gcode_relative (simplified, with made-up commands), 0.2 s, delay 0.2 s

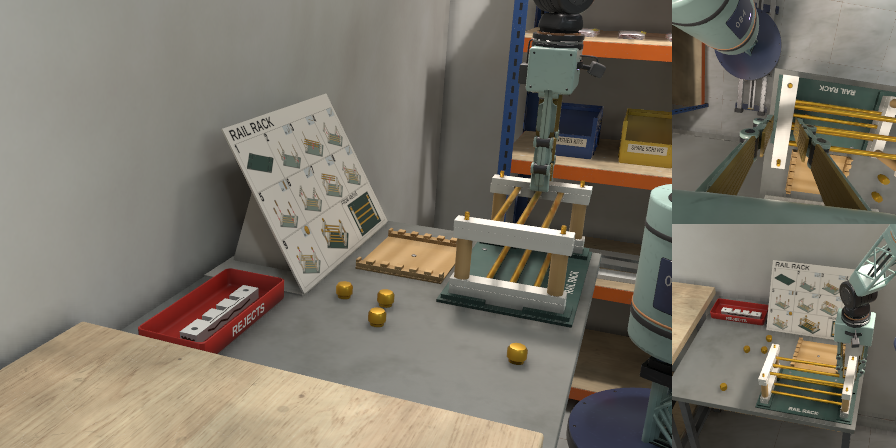R 422 -209 954, -1 0 -100, 93 36 0, 42. Base. Camera 1700 452 1316, -69 -65 -32, -69 72 3

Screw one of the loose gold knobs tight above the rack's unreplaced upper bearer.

G91 G1 X8.7 Y-1.4 Z16.6 A0.0 B0.0 C2.0 S44.9
